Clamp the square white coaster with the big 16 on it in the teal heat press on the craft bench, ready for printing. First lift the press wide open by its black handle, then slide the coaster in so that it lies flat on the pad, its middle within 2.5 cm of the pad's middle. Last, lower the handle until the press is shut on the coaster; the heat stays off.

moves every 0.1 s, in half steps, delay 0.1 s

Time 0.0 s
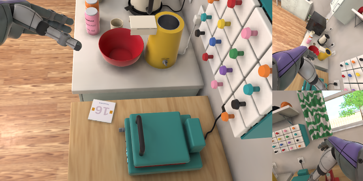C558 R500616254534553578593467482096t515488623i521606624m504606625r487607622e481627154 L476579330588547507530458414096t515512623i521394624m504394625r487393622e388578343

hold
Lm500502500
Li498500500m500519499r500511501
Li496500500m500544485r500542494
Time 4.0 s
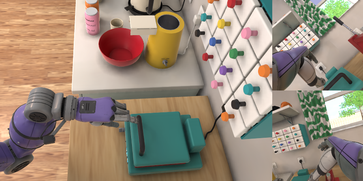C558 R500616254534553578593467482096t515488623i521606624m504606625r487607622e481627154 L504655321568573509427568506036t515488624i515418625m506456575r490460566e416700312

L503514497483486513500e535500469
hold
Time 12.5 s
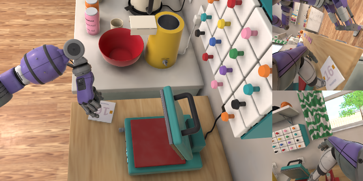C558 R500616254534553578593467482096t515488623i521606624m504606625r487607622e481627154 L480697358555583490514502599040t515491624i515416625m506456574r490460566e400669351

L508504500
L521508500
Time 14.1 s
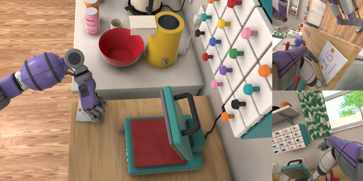C558 R500616254534553578593467482096t515488623i521606624m504606625r487607622e481627154 L481706358556583498501501600040t514491624i515416625m506456574r490460566e397672349

L453500497498490501500
L455502497500492500500
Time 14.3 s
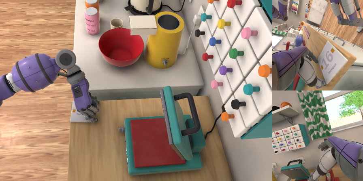C558 R500616254534553578593467482096t515488623i521606624m504606625r487607622e481627154 L476706358556583500497502600039t515491624i515416625m506456574r490460566e391673347

L463502496
L474500497498498501500i500499500
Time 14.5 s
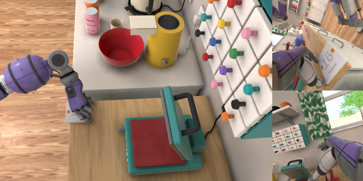C558 R500616254534553578593467482096t515488623i521606624m504606625r487607622e481627154 L471706358556583502494501600039t515490624i515416625m506456574r490460566e386674345

L487496498498498501500
L498492499
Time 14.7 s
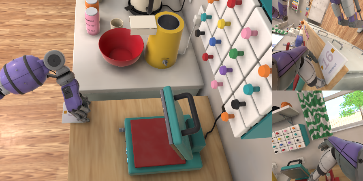C558 R500616254534553578593467482096t515488623i521606624m504606625r487607622e481627154 L469706357556583502494502600039t515490624i515416625m506456574r490460566e383675344

L504484499
L504480501t499500500
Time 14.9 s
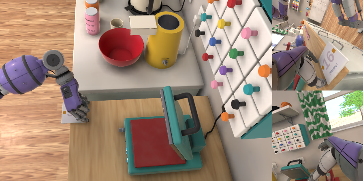C558 R500616254534553578593467482096t515488623i521606624m504606625r487607622e481627154 L469705357556583502493502600039t516490624i515416625m506456574r490460566e382675344

L502486499
hold
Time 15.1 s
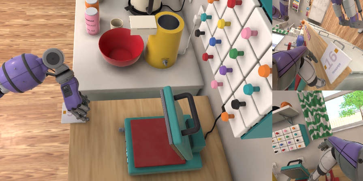C558 R500616254534553578593467482096t515488623i521606624m504606625r487607622e481627154 L469703357556583502493502600039t515490624i515416625m506456574r490460566e383674345

hold
hold
L496494501510506497500t500495500i500505500
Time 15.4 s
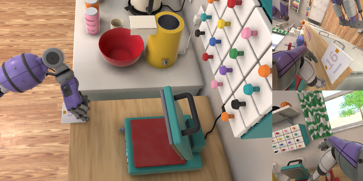C558 R500616254534553578593467482096t515488623i521606624m504606625r487607622e481627154 L469703357556583502494502600039t515490624i515416625m506456574r490460566e383674345

L492488500519512492500t500489500i500511500
L482488497530518487500t500489500i500512500
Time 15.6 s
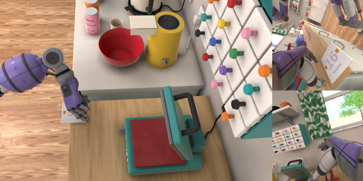C558 R500616254534553578593467482096t515488623i521606624m504606625r487607622e481627154 L469702357557582503495500600038t515490624i515416625m506456574r490460566e382673345

L474492495539524482500t500490500i500512500
L465496496542528479500t500491500i500505500e458514471
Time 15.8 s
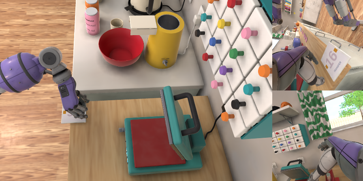C558 R500616254534553578593467482096t515488623i521606624m504606625r487607622e481627154 L467701357561579508501489599026t515482624i515425626m506456574r490460566e380673344

L461500495544530481500t500492500i500505500
L459502495546530480500t500497500i499505500
